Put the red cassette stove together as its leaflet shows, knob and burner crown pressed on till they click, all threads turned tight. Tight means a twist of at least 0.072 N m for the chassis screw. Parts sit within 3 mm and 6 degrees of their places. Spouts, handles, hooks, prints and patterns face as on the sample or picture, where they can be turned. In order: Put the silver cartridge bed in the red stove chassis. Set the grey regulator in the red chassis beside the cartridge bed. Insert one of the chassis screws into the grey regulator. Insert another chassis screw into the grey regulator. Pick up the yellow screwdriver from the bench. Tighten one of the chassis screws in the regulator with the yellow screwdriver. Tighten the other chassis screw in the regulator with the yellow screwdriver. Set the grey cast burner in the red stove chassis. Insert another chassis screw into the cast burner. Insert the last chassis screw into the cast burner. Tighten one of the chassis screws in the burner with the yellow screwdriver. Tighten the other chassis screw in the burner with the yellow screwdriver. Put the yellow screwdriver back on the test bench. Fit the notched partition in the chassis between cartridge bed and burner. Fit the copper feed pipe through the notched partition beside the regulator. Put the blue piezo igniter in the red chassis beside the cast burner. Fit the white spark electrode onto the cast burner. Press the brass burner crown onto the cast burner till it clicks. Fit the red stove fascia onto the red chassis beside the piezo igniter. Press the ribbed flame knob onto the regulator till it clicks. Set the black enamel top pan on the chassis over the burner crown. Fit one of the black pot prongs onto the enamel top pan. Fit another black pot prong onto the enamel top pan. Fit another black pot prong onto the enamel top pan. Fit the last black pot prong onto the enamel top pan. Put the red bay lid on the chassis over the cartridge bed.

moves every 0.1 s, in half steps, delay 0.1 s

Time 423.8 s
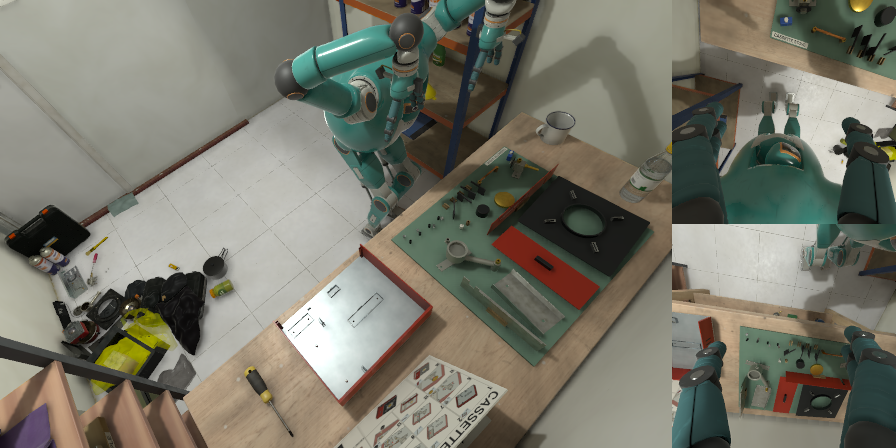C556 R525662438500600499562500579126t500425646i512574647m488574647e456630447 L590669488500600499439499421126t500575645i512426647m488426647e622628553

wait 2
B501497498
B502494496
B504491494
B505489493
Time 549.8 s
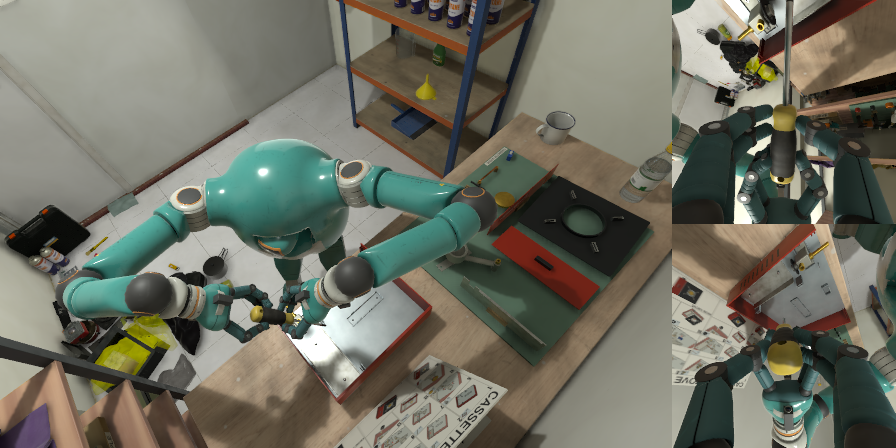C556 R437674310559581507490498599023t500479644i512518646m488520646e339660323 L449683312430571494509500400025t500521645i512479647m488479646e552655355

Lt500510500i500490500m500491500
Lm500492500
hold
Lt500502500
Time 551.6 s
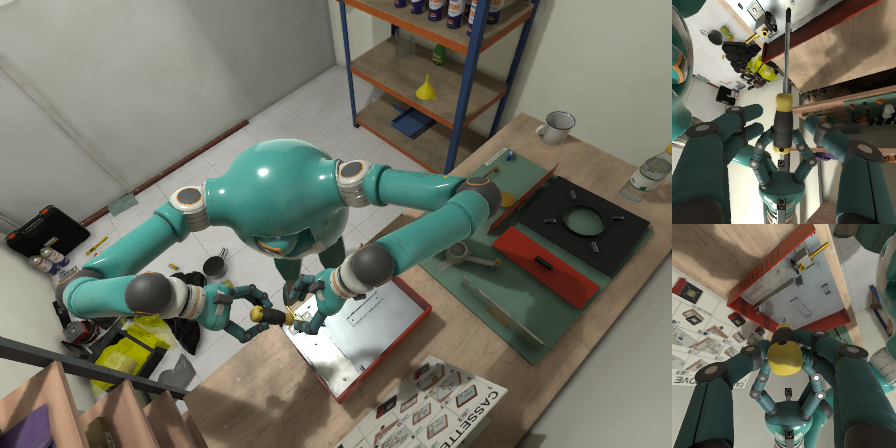C556 R437674310559581507490499600023t500479644i512518646m488520646e339660323 L458674312430571494509500400046t500532645i512469647m488469646e555654360

B487491506
B474483512
R494496508 B462476517
B456471520
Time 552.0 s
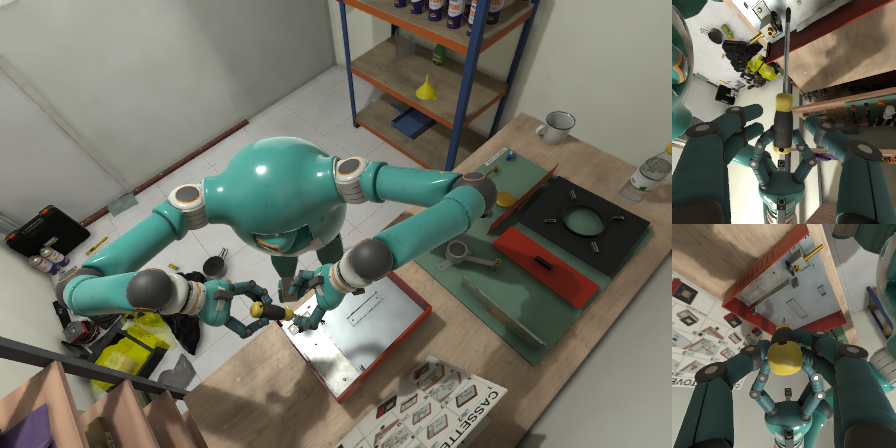C556 R435674316558581509488498599023t500479644i512518646m488520646e335660330 L455675319430571492511500401046t500532645i512469647m488469646e550654374

B455471521
B460474519
B470480514
B483489508
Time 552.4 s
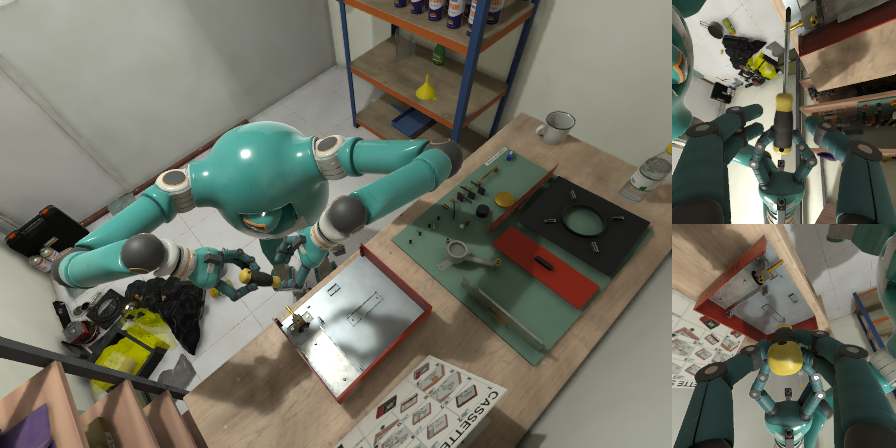C556 R427674334558581512482499598023t500479644i512518646m488520646e328660339 L447674338431571488517500401046t500532645i512469647m488469646e541654393

hold
hold
hold
hold
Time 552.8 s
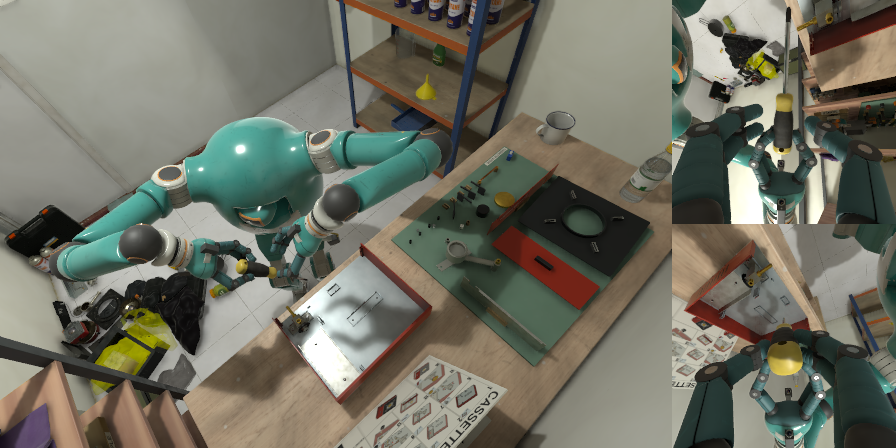C556 R426674337558581513481498598023t500479644i512518646m488520646e327660341 L446675341431571487518500402046t500532645i512469647m488469646e538654398

hold
hold
hold
Rt500526488m500478491
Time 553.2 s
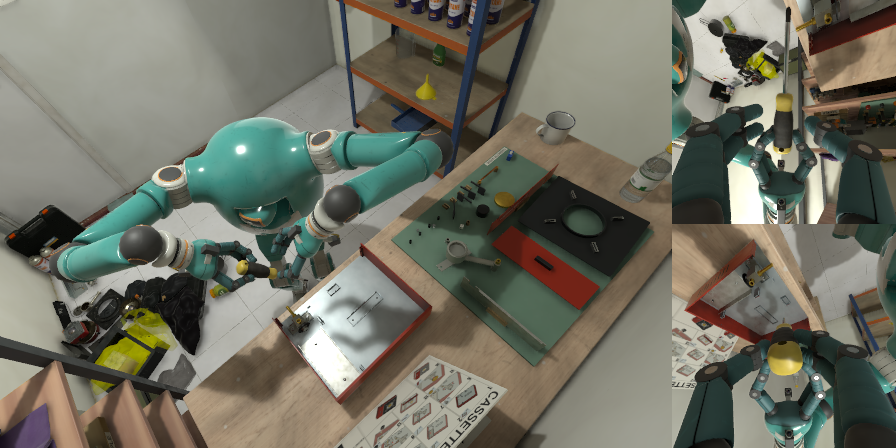C556 R426674338558581512481499598023t500479644i512518646m488520646e327660341 L446674342431571487518500402046t500532645i512469647m488469646e538654398

hold
hold
R503500503501490502500 L507508502501498497500
R509500508499478503500 L518518503502496493500
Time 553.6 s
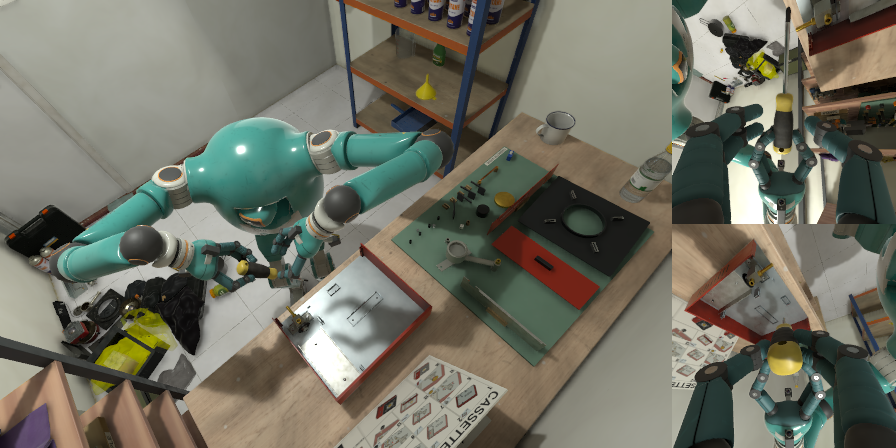C556 R425674338558581512481499598023t500479644i512518646m488520646e326660341 L445674342431571487518500402046t500532645i512469647m488469646e538654398

R520500515496460506500 L535534503502492487500
R526502521495440510500 L548548505503488482500
R531502526493426511500 L557560509503484478500
R533502525490418509500t500528487i500476489m500477490 L564568509507482475500
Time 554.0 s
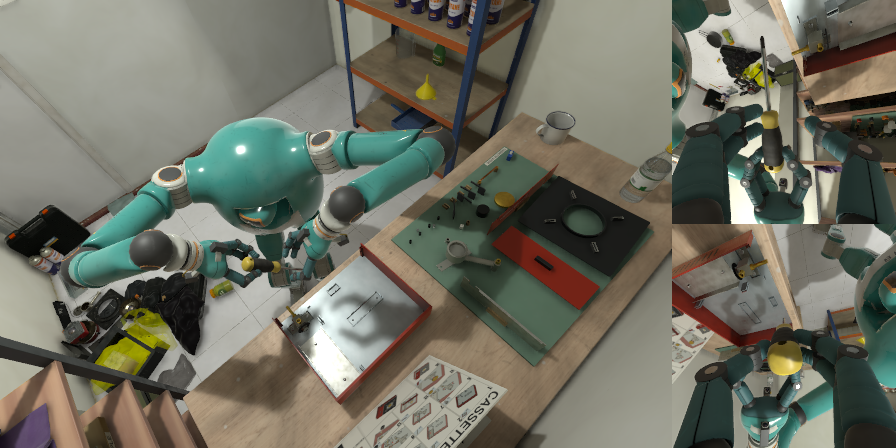C556 R429674342545584529446499584023t500479644i512518646m488520646e343661337 L454683343440578484525500403046t500532645i512469647m488469646e541655404

R533500523488414508500t500531484i500473487m500474488 L566570508508482474500
R531502519488414508500t500535481i500470485m500471486e606466508 L565568506507484475500
R530504515485414507500t500536480i500469485m500470486e590444523 L559562508507486477500e504504513
R528502514484414503500e578436533 L551554509508486480500e507506515
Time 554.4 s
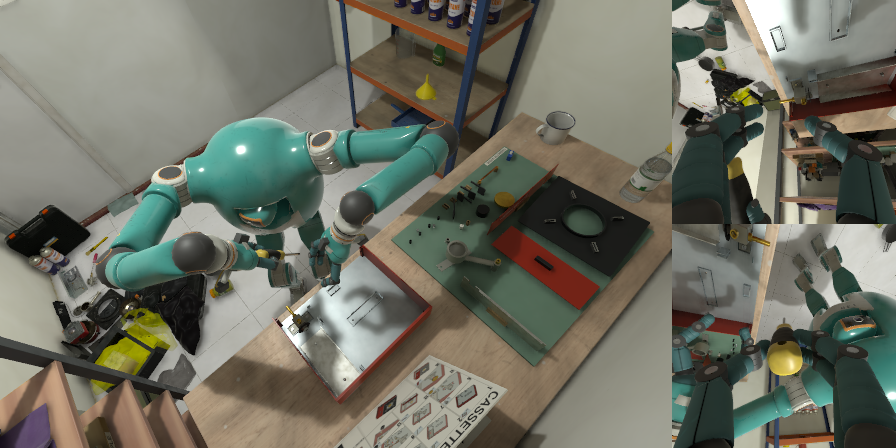C556 R436675346515590542406499535022t500479644i512517645m488520646e365654338 L469699344458589482537499407046t500532645i512469647m488469646e544657409

R526502508485414499500e572438540 L537540505506490485500e506504511
R525502505487414498500e567446543 L521524501503494491500
R521500501486414496500e557446547 L509508501
R518502498487414492500e542448545 L503504501
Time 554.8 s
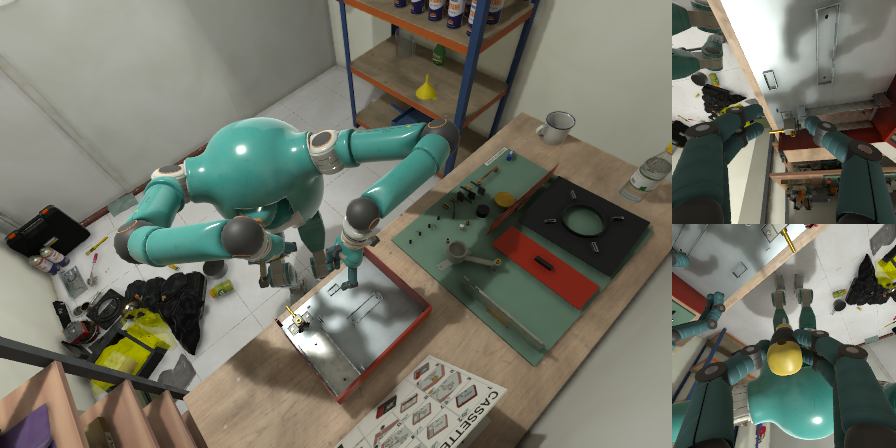C556 R441675348490594532404500471022t500479644i512517645m488520646e380642347 L476706345468593483543498410046t500532645i512469647m488469646e545658411

R516500493488414489500e531462536
R515502489490414489500e523478524
R513502483492414488500e511486515
R512502479494414487500e503498503
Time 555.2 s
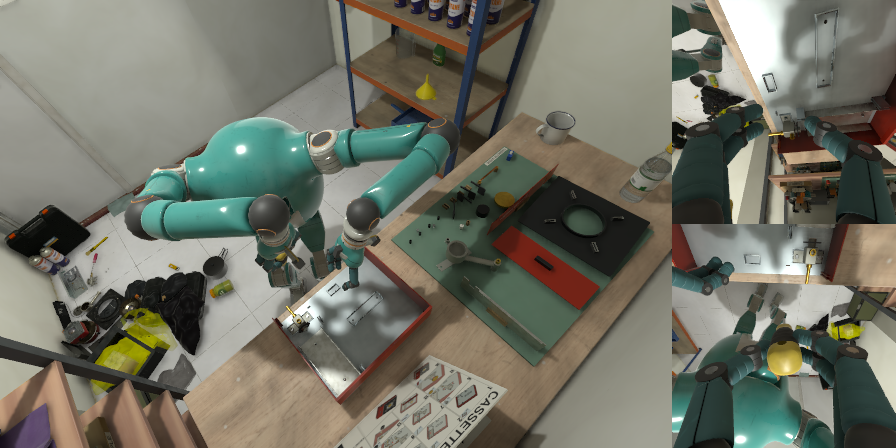C556 R444676345482597514442501419022t500479644i512517645m488520646e385636353 L476707345468593483543498410046t500532645i512469647m488469646e545658411

R511502475495414485500e493506492
R508502472499414484500e485510486
R506500467501414485500e482512485
R505502463503414484500e479504488
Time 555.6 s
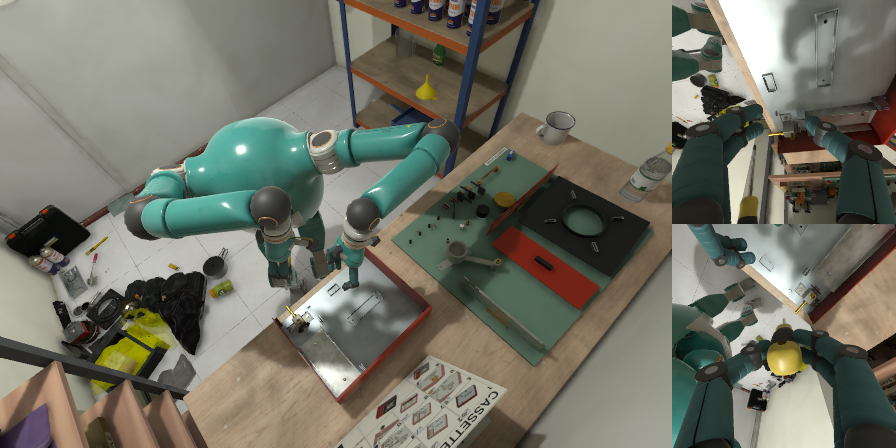C556 R447676339489599501503501400022t500479644i512517645m488520646e383638351 L476707345468593483543498410046t500532645i512469647m488469646e545658411

R502500461504420486500e480502490
R501502464505432490500 L500500500
R502502474504452492500
R501500485503470495500t500534482i500471486m500472487
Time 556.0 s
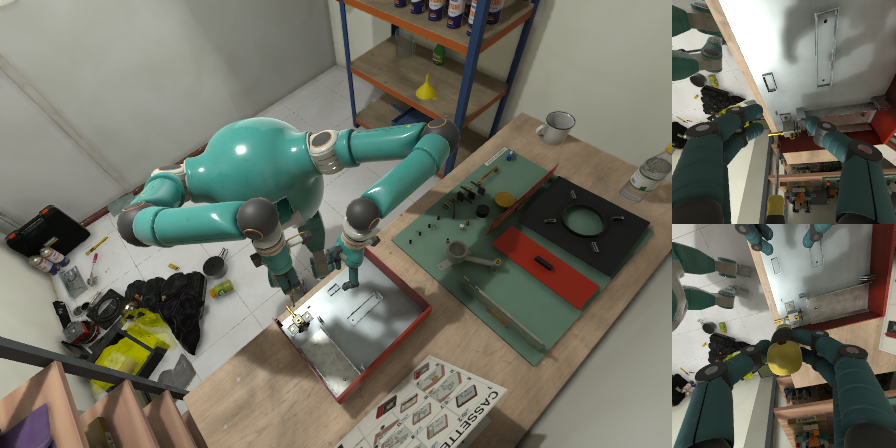C556 R447676332498600499552500414022t500479644i512517645m488520646e380639349 L476707345468593483543498410046t500532645i512469647m488469646e545658411

R499498492501486497500t500529486i500475489m500476490
Rt500526489i500478491m500479492
R500500500
hold
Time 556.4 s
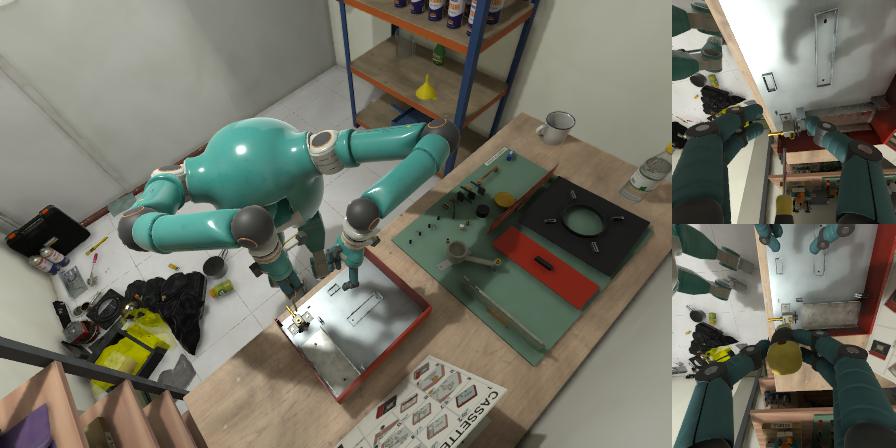C556 R448676330500600500563500422023t500478644i512517646m488520646e380640348 L476707345468593483543498410046t500532645i512469647m488469646e545658411

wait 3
R501504502501500497500
R503508501503500495500
R502512499503500491500
R502518499505500490500
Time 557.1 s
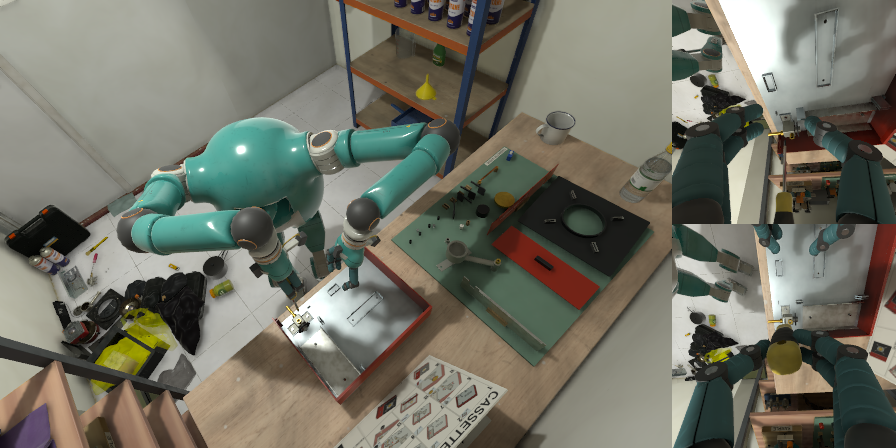C556 R448678330503600501563499422023t500478645i512517646m488520646e377642346 L476707345468593483543498410046t500532645i512469647m488469646e545658411

R502526499504500492500
R502532499
R501534502
R501536502
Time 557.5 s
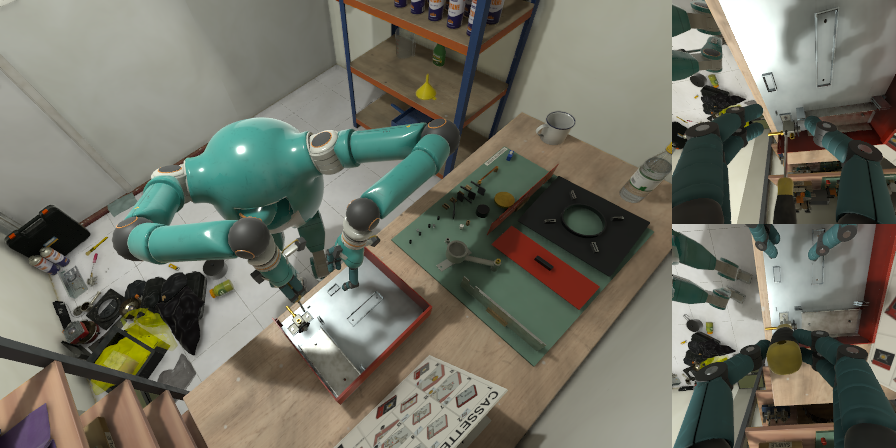C556 R448683330507600503563498422023t500478645i512517646m488520646e375644344 L476707345468593483543498410046t500532645i512469647m488469646e545658411

R500530500
R499520498
R500510500
hold
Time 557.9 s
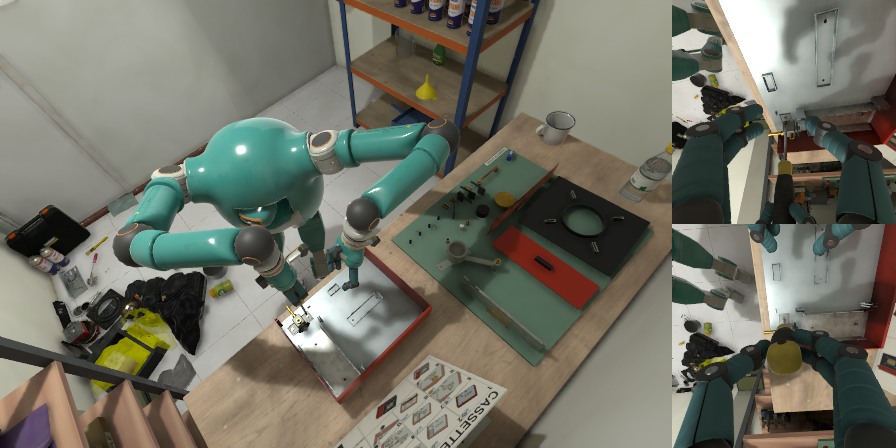C556 R449689330507600503563498422023t500478645i512517646m488520646e374647342 L476707345468593483543498410046t500532645i512469647m488469646e545658411

hold
hold
hold
R499498496502500499500
R498500494504500499500
